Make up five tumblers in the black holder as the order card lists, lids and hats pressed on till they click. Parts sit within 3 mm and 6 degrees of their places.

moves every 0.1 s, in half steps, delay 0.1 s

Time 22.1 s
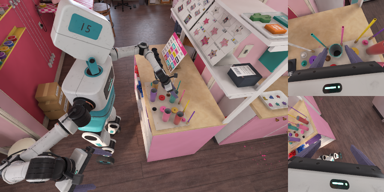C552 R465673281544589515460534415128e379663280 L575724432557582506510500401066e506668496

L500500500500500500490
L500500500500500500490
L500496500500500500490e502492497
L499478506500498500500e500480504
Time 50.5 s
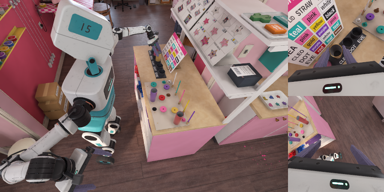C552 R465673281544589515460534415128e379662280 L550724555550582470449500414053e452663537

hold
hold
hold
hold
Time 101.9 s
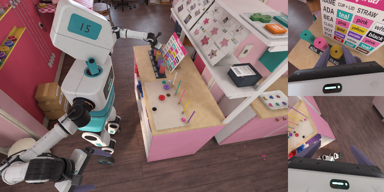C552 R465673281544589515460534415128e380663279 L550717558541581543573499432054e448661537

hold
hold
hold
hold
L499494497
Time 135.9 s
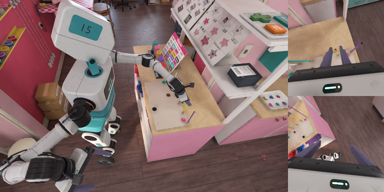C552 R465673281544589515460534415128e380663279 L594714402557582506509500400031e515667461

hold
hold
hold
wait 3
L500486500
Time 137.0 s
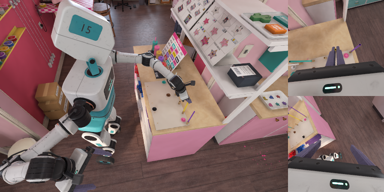C552 R465673281544589515460534415128e380663279 L594708402557582505509500400007e515664460

L488472532500498500500
L480476558500496500500
L472474581500494500500
L467476592501494503500
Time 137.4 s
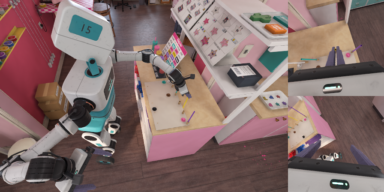C552 R465673281544589515460534415128e380663279 L592700409558582506511500401007e515661468

L465478595501492503500
L467476596502492501500
L469472597502492501500
L469470597501492503500
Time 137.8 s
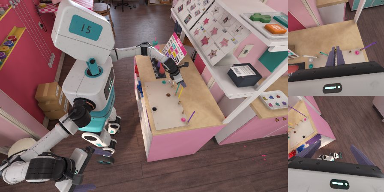C552 R465673281544589515460534415128e380663279 L584694430558581509515500401007e511661487

L470468596499490502500
L471468594499490502500
L472466595502492501500
L473468598502492501500
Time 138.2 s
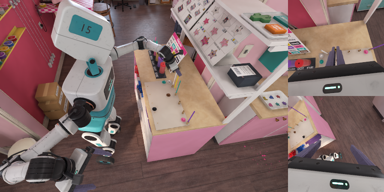C552 R465673281544589515460534415128e380663279 L577687451556582512522499402007e503659503

L473470598499492502500
L474472596500492500500
L473474598502490501500
L473478598502490501500
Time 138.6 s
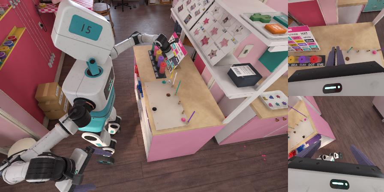C552 R465673281544589515460534415128e380663279 L571680473556582515528499404007e492658516

L473480598500492500500e443494546
L474484601500494500500e440496544
L472488600500494500500e441498537
L472490600502492501500
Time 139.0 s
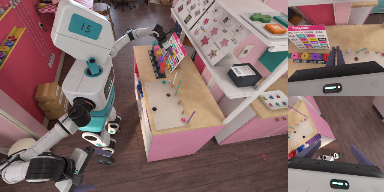C552 R465673281544589515460534415128e379662280 L565676495554582519533500406007e479657526

L474490601500492500500
L472492600500492500500
L471494601500492500500
L471496601500490500500
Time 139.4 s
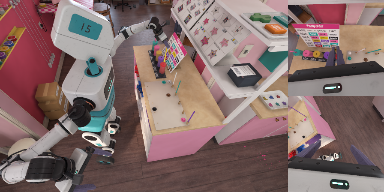C552 R465673281544589515460534415128e379662280 L558674517553582522539500408007e466658533

L470498598502490501500
L468500599502490501500
L469502597500490500500
L472504583500490500500
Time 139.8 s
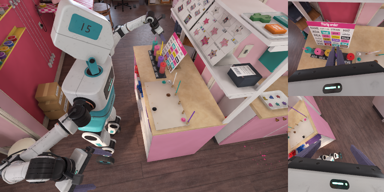C552 R465673281544589515460534415128e379662280 L551673539551582526545500411007e455659536

L479504564501492498500
L489500535503494499500
hold
L500500500
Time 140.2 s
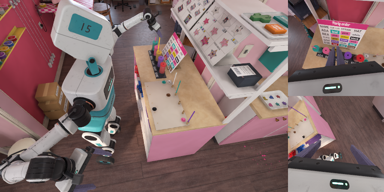C552 R465673281544589515460534415128e379662280 L546674554550582529550500413007e449659537

hold
L499502506
L501504538
L502506573
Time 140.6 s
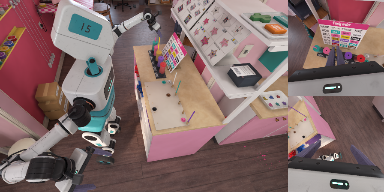C552 R465673281544589515460534415128e379662280 L546674554550582529550500414007e449659537

L501508586498500499500
L501508586
L501508570
L500508551503500499500
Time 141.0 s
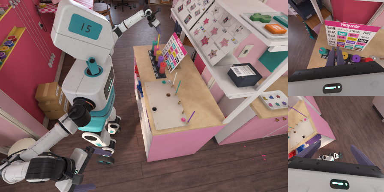C552 R465673281544589515460534415128e379662280 L546676572549582528550499414007e450659537

L501508531
L500508516
L501514505
L499524502
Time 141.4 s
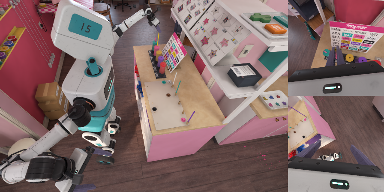C552 R465673281544589515460534415128e379662280 L546678579550582529550500413007e451659537

L500544500
L498566499
L500582500
L500590500
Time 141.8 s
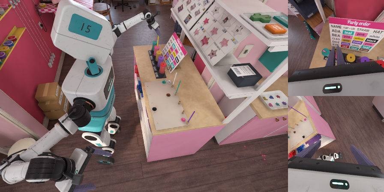C552 R465673281544589515460534415128e379662280 L546687580549582529550500414007e446660537

L500592500
L498586499
L498562499
L500538500
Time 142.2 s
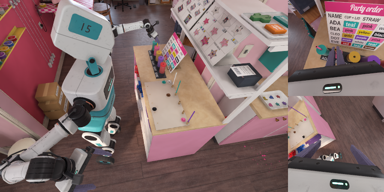C552 R465673281544589515460534415128e379662280 L546707580550582529550500414007e441659538

L500518500
hold
hold
hold
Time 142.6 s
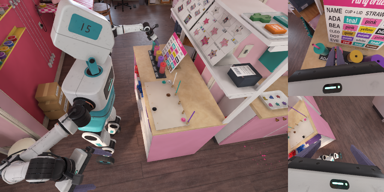C552 R465673281544589515460534415128e379662280 L546712580550582529550500414007e441659538

L500502500500500500524
hold
hold
hold
hold
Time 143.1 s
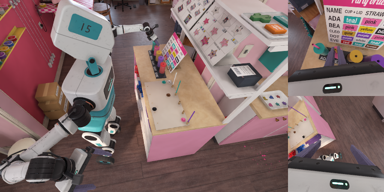C552 R465673281544589515460534415128e379662280 L546712579550582529550500414023e440659538

hold
L493492496500502500500
L480478491
L466472478500506500500
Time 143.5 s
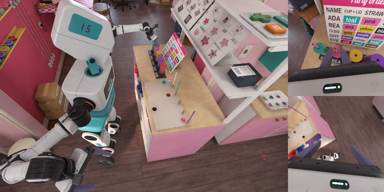C552 R465673281544589515460534415128e379662280 L545711579550582529550500413031e440659538

L457478463498514499500
L457488443497522501500
L468496416499530502500
L485502399500534500500
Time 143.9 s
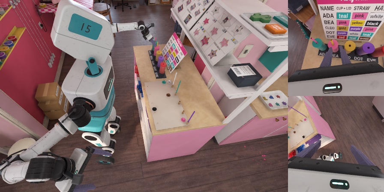C552 R465673281544589515460534415128e379662280 L536707569553582522538500408031e429655537

L502504393500534500500e479502497
L517502392497532501500
L526500392497530501500
L529502394499528502500
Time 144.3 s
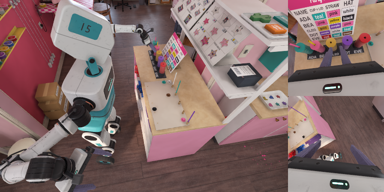C552 R465673281544589515460534415128e379662280 L537707545557582508514500401031e423655536

L531502395499526502500
L531502395498524499500
L532502398498522499500
L532500398500520500500
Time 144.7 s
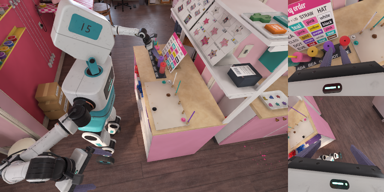C552 R465673281544589515460534415128e379662280 L544708522557582497495500400031e431656537

L532500398500520500500
L532504398500518500500
L532504398498518499500
L529502399498518499500
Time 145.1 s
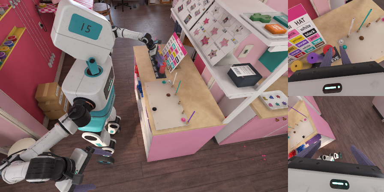C552 R465673281544589515460534415128e379662280 L552708499556582489481500402031e444660538

L531502400500516500500
L532504398500514500500e581518480
L532502398500514500500
L531500400500514500500
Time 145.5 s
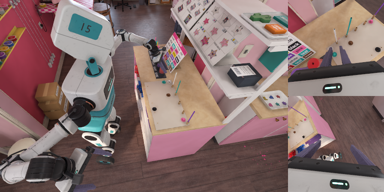C552 R465673281544589515460534415128e379662280 L559709476554582482469500405031e461664534

L529502399500514500500
L531502400498514499500
L531500400498514499500
L532498401500512500500e571506446
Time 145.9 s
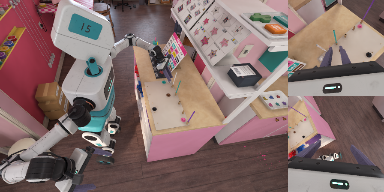C552 R465673281544589515460534415128e379662280 L566709454552582476459500409031e479668526

L532498401500512500500e570500439
L532498401498512499500e566498434
L534496402498512499500e558504432
L536492403499510497500e555502426
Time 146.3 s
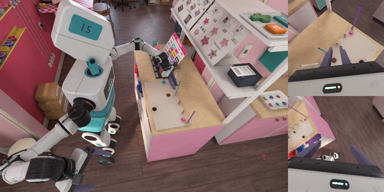C552 R465673281544589515460534415128e380663279 L574709431549582471450499413031e495669512

L534492402501510498500e551498421
L536490403500510500500e548490417
L540488403498510499500e540492415
L541482406499510497500e534492409
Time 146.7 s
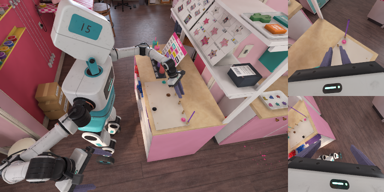C552 R465673281544589515460534415128e379663280 L582707410546582468444500417031e508668494

L540480408499510497500e530484404
L543478410498510499500e523480400
L546474409498510499500
L545472419499508497500
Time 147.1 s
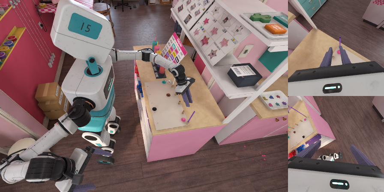C552 R465673281544589515460534415128e379662280 L592702389543582464437499422031e514665472

L537476436499506497500
L527480458
hold
L505498499
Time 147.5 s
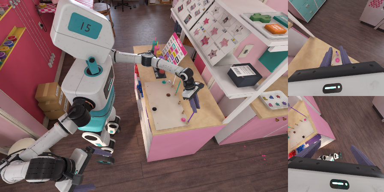C552 R465673281544589515460534415128e379662280 L598698376542582462434500425031e515659452

hold
hold
L499526502
L499554502
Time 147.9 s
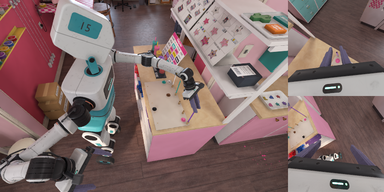C552 R465673281544589515460534415128e379662280 L599698376543582462434500425031e515659451

L502562501
L500556500
L500540500
L500524500
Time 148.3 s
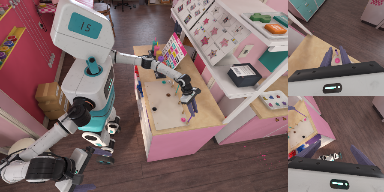C552 R465673281544589515460534415128e379662280 L598711377543582462434500425031e515665453

L499512502
hold
hold
L500498500500502500470
